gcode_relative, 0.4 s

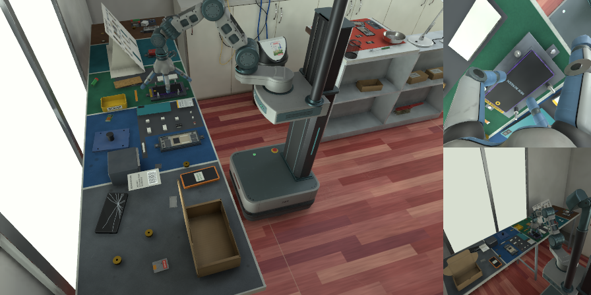R 603 -182 42, 0 0 -100, -3 100 0, 64, tips 0 -42 157, 123 0 139, 0 41 158, -123 0 139. Base. Camera 656 1179 933, -17 -68 -71, -97 25 0

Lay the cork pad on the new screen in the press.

G91 G1 X1.5 Y-6.6 Z25.9 A0.0 B0.0 C0.0 S71.3
M100 (thumb) 0.0 -2.7 0.0
M100 (middle) 0.0 3.5 -0.1
